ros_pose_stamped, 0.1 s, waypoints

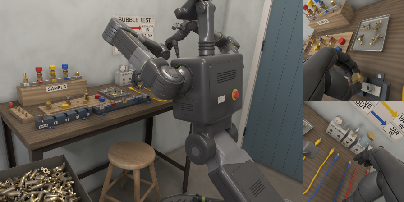R 452 -224 235, 0 0 -100, 100 0 0, 96, tips 15 -12 123, 21 106 124, 4 106 125, -13 107 122, -28 104 102. L 454 3 84, 0 1 -100, -75 -67 -1, 14, tips 15 -31 124, 24 -62 125, 6 -58 125, -10 -43 56, -22 -42 51. Base. Camera -509 857 479, 67 -66 -35, -69 -73 6
right_pose: {position: {x: 0.4520, y: -0.2241, z: 0.2345}, orientation: {x: -0.707, y: -0.707, z: 0.001, w: 0.002}}
right_gripper: {position: 0.0960}
right_thumb: {thumb_x: 0.0149, thumb_y: -0.0120, thumb_z: 0.1231}
right_index: {index_x: 0.0211, index_y: 0.1056, index_z: 0.1242}
right_middle: {middle_x: 0.0039, middle_y: 0.1063, middle_z: 0.1253}
right_ring: {ring_x: -0.0126, ring_y: 0.1067, ring_z: 0.1216}
right_little: {little_x: -0.0281, little_y: 0.1044, little_z: 0.1022}
left_pose: {position: {x: 0.4539, y: 0.0025, z: 0.0841}, orientation: {x: -0.913, y: 0.409, z: 0.000, w: 0.004}}
left_gripper: {position: 0.0140}
left_thumb: {thumb_x: 0.0152, thumb_y: -0.0312, thumb_z: 0.1240}
left_index: {index_x: 0.0236, index_y: -0.0624, index_z: 0.1251}
left_middle: {middle_x: 0.0060, middle_y: -0.0580, middle_z: 0.1253}
left_ring: {ring_x: -0.0100, ring_y: -0.0431, ring_z: 0.0557}
left_little: {little_x: -0.0219, little_y: -0.0421, little_z: 0.0507}
base: {forward: 0.0000, left: 0.0000, turn_left: 0.000}

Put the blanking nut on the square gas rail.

right_pose: {position: {x: 0.4522, y: -0.2232, z: 0.2350}, orientation: {x: -0.707, y: -0.707, z: 0.001, w: 0.001}}
left_pose: {position: {x: 0.4409, y: -0.0149, z: 0.0845}, orientation: {x: -0.930, y: 0.368, z: 0.002, w: -0.002}}
left_gripper: {position: 0.0000}
left_thumb: {thumb_x: 0.0152, thumb_y: -0.0402, thumb_z: 0.1210}
left_index: {index_x: 0.0226, index_y: -0.0569, index_z: 0.1231}
left_middle: {middle_x: 0.0060, middle_y: -0.0550, middle_z: 0.1233}
left_ring: {ring_x: -0.0104, ring_y: -0.0426, ring_z: 0.0558}
left_little: {little_x: -0.0214, little_y: -0.0417, little_z: 0.0509}
base: {forward: 0.0001, left: 0.0000, turn_left: 0.000}
